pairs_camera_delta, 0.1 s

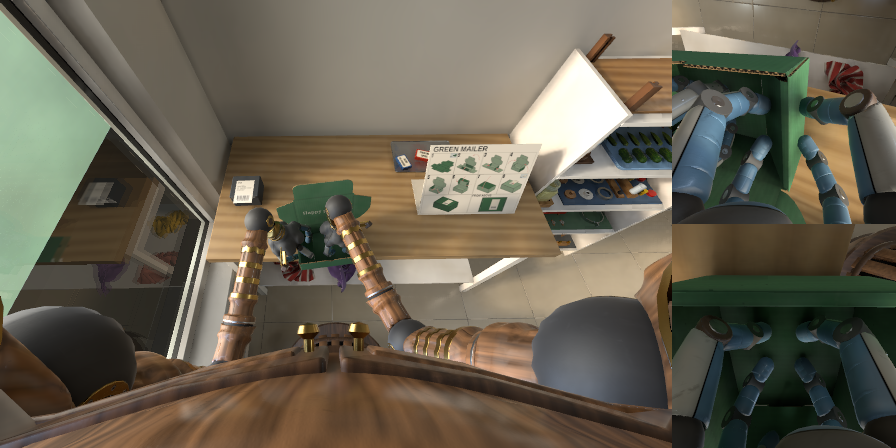R 8 82 1049, 0 47 89, -60 71 -37, 47, tips 0 -34 180, 33 0 179, 0 33 179, -32 0 180. L -132 93 1005, 32 36 88, -56 82 -12, 52, tips 0 36 179, 37 3 179, 0 -36 179, -38 0 180. Base. Head -1 62. Camera 1836, 0 -47 -88

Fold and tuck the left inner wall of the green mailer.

R: position x=+1 y=+5 z=+7 rotation rx=-0.3 ry=-0.2 rz=+0.1 grip=+3 index index_x=+2 index_y=+2 index_z=+1 middle middle_x=-2 middle_y=+3 middle_z=+1 ring ring_x=+1 ring_y=+0 ring_z=-1 | L: position x=+6 y=+2 z=+7 rotation rx=-2.6 ry=-7.0 rz=+3.7 grip=-1 thumb thumb_x=+0 thumb_y=+0 thumb_z=+0 index index_x=-3 index_y=+2 index_z=-1 middle middle_x=+0 middle_y=+0 middle_z=+0 ring ring_x=+4 ring_y=-5 ring_z=-1 | base forward=+0 left=+0 turn_left=+0.0 | head pan=+0.1 tilt=+0.0
